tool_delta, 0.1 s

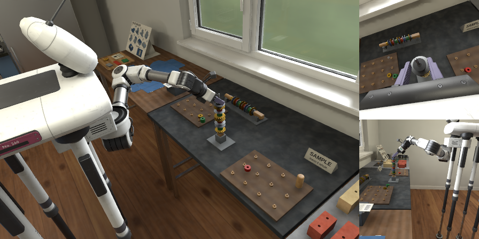R 101 640 1009, 62 71 34, 49 0 -87, 42. Base. Camera 902, -7 58 81, 99 13 0

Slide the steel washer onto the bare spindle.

R486493477500499499484 B500500500
